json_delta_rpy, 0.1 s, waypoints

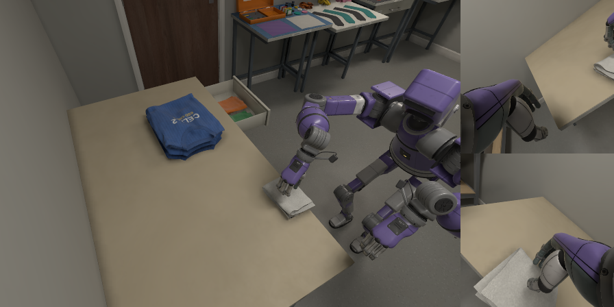R 677 -55 882, -5 0 -100, 98 20 -5, 30, tips 16 23 125, 21 67 126, 4 67 125, -12 68 122. L 614 246 933, 0 0 -100, -100 0 0, 41, tips 15 -19 124, 21 -74 125, 4 -75 125, -13 -75 122. Base. Camera 1172 338 1697, -34 -59 -73, -88 48 2

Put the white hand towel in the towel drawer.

{"right": {"position": {"x": 3.4, "y": -10.1, "z": -31.4}, "rotation": {"roll": -0.4, "pitch": 0.2, "yaw": -9.1}, "grip": 0.23, "thumb": {"thumb_x": 0.0, "thumb_y": 5.4, "thumb_z": -1.0}, "index": {"index_x": 0.0, "index_y": -3.7, "index_z": -1.0}, "middle": {"middle_x": 0.0, "middle_y": -2.4, "middle_z": 0.0}, "ring": {"ring_x": 0.0, "ring_y": -2.3, "ring_z": 0.0}}, "left": {"position": {"x": -0.6, "y": -0.7, "z": -0.3}, "rotation": {"roll": -0.2, "pitch": -0.5, "yaw": 0.0}, "thumb": {"thumb_x": 0.1, "thumb_y": 0.2, "thumb_z": 0.0}, "index": {"index_x": 0.0, "index_y": -0.1, "index_z": 0.0}, "middle": {"middle_x": 0.1, "middle_y": 1.3, "middle_z": -0.1}, "ring": {"ring_x": 0.1, "ring_y": 1.3, "ring_z": 0.0}}, "base": {"forward": 0.1, "left": 0.0, "turn_left": 0.0}}
